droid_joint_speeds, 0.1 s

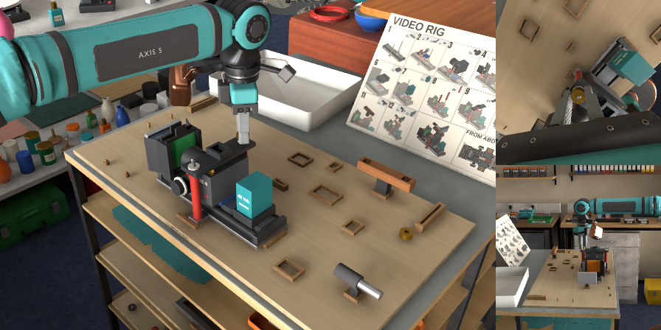R joints 23 -2 94 0 88 -148, 589 -229 159, 0 0 -100, -83 -56 0, 23. Base. Camera -151 -637 665, 73 39 -57, 47 -88 -1

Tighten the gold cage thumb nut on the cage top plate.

[0.00, 0.00, 0.00, 0.00, 0.00, 1.00, 1.00, 0.000, 0.000, 0.00]
